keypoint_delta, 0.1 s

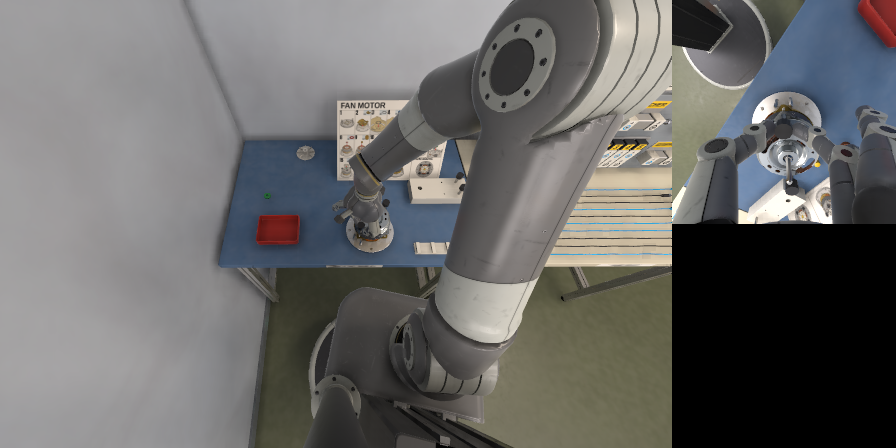R 80 734 389, 1 100 1, -58 0 81, 20, tips 0 -23 176, 30 101 174, 0 20 177, -30 101 174. Base. Camera 873, 0 88 47, 100 0 0

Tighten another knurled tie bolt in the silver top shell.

R507500482472502543503494525t500505499i500500500m500494498r500500499 B500500500
